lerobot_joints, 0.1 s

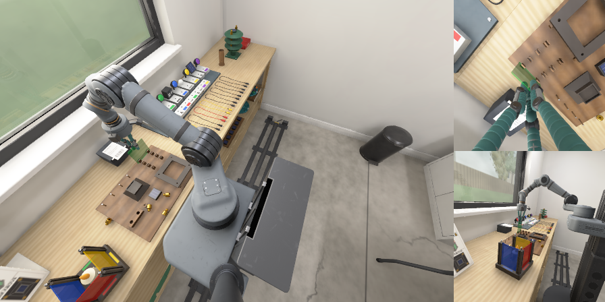R joints 49 -50 53 80 -14 54 -104, 607 -117 113, 0 0 -100, -100 1 0, 8. Torso joints 820. Base. Camera -31 107 839, 23 -48 -85, -90 -43 0
{"j1.pos": 49.4, "j2.pos": -49.8, "j3.pos": 52.9, "j4.pos": 80.4, "j5.pos": -14.5, "j6.pos": 54.2, "j7.pos": -103.7, "grip.pos": 6, "t1.pos": 820.2, "forward.pos": 0.0, "left.pos": 0.0, "turn_left.pos": 0.0}

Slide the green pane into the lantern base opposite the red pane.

{"j1.pos": 49.3, "j2.pos": -49.6, "j3.pos": 52.0, "j4.pos": 80.5, "j5.pos": -14.8, "j6.pos": 55.2, "j7.pos": -104.0, "grip.pos": 0, "t1.pos": 820.2, "forward.pos": 0.0, "left.pos": -0.1, "turn_left.pos": 0.0}
